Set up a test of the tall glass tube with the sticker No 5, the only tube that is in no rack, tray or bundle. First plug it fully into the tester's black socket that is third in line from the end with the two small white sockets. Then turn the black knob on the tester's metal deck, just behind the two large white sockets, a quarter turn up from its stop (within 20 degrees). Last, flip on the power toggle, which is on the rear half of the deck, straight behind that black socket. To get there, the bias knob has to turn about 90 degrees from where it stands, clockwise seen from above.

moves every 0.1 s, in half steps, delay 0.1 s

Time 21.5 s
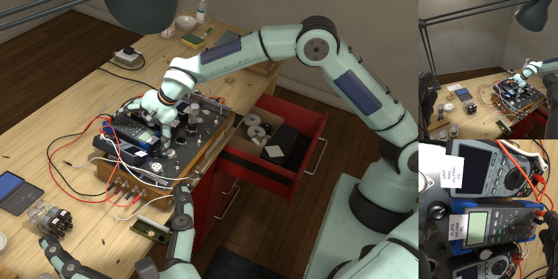C541 R475719506463591519419458541152t500404675i515591678m485591678e575614482 L485618338457513589586475545153t500592677i515409678m485409678e581582326

Rt500505502
R491502497501500503500t500507503
R489502496t500508504
R489502494t500509504
Rt500510504
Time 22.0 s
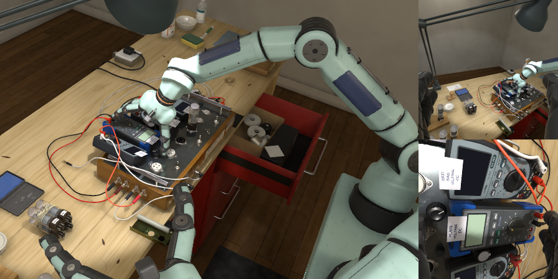C541 R475719506463591519418458540152t500403674i515591678m485591678e575615482 L485618338457513589586476545153t500592677i515409678m485409678e581582326

R489504496t500511505
Rt500512505
R487502500t500512505
R487502500t500513505
R487502500t500514505
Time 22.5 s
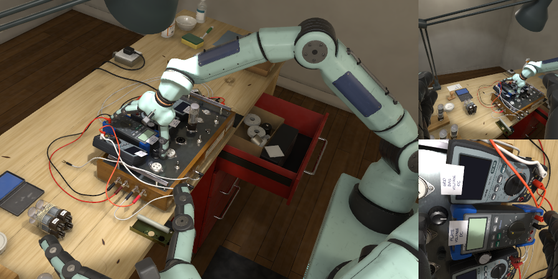C541 R474719504463591518418459540152t500404675i515591678m485591678e574615481 L485618338457513589586475545153t500592677i515409678m485409678e581582326

R487502500
R492502499t500515506
R495502496
R500502494t500514506
R503500492t500513505
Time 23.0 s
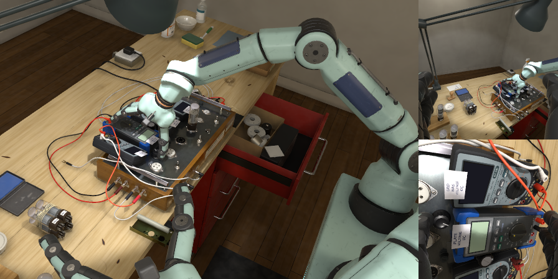C541 R475719502463591518418459540152t500409677i515591678m485591678e574614480 L485618338457513589586475545153t500592677i515409678m485409678e581582326

R503498492t500510503
R503496492t500507502
R501496496t500503501
R500500500t500499500
Rt500494498
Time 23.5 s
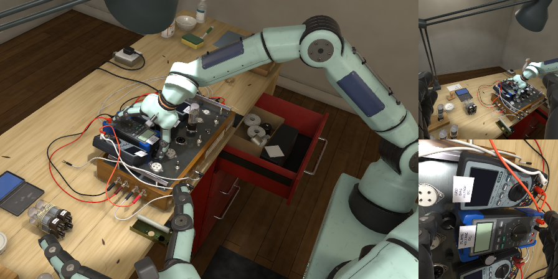C541 R476718500462590519419457540150t500418680i515591678m485591678e576612478 L485618338457513589586475545153t500592677i515409678m485409678e581582326

Rt500491497
R497500501t500492497
R497484501
R500462506
R499440521
